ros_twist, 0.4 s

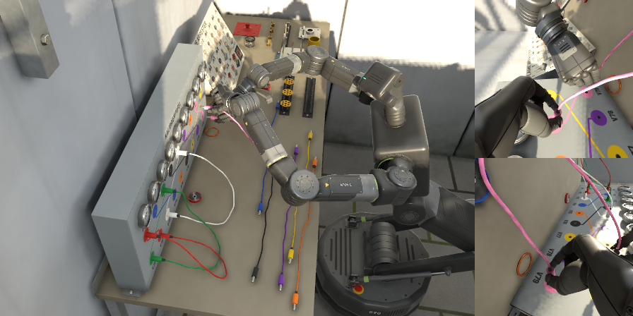R 726 -57 74, 77 -5 -64, 1 100 -7, 2, tips 14 35 124, 16 59 125, 6 45 63, -10 43 56, -22 42 51. L 728 24 188, 76 -9 -64, 1 99 -14, 3, tips 14 -34 124, 16 -59 126, 7 -45 62, -10 -44 55, -22 -42 51. Base. Camera 440 1237 1182, 11 -70 -71, -99 -16 0

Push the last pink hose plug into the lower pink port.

right_twist: {linear: {x: 0.001, y: 0.000, z: 0.001}, angular: {x: 0.00, y: 0.00, z: 0.00}}
right_gripper: {position: 0.000}
right_thumb: {thumb_x: 0.000, thumb_y: 0.000, thumb_z: 0.000}
right_index: {index_x: 0.000, index_y: 0.000, index_z: 0.000}
right_middle: {middle_x: 0.000, middle_y: 0.000, middle_z: 0.000}
right_ring: {ring_x: 0.000, ring_y: 0.000, ring_z: 0.000}
right_little: {little_x: 0.000, little_y: 0.000, little_z: 0.000}
left_twist: {linear: {x: -0.001, y: -0.004, z: 0.002}, angular: {x: 0.00, y: 0.00, z: 0.00}}
left_gripper: {position: 0.000}
left_thumb: {thumb_x: 0.000, thumb_y: 0.000, thumb_z: 0.000}
left_index: {index_x: 0.000, index_y: 0.000, index_z: 0.000}
left_middle: {middle_x: 0.000, middle_y: 0.000, middle_z: 0.000}
left_ring: {ring_x: 0.000, ring_y: 0.000, ring_z: 0.000}
left_little: {little_x: 0.000, little_y: 0.000, little_z: 0.000}
cmd_vel: {linear: {x: 0.000, y: 0.000}, angular: {z: 0.000}}
